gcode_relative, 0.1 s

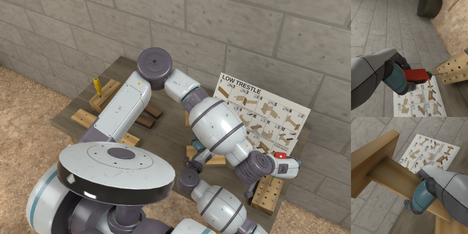R 663 55 152, 75 66 -1, 66 -75 0, 25, tips 22 29 150, 29 82 152, 5 67 151. L 611 -287 233, 68 24 -70, -34 94 -1, 35, tips 22 -29 153, 30 -84 154, 5 -84 154. Base. Camera -73 -300 1222, 53 36 -77, 51 -86 -4

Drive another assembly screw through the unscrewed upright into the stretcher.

T1 G91 G1 X0.0 Y0.0 Z0.0 A0.0 B0.0 C0.0 S10.0
T2 G91 G1 X0.0 Y0.0 Z0.0 A0.0 B0.0 C0.0 S19.8
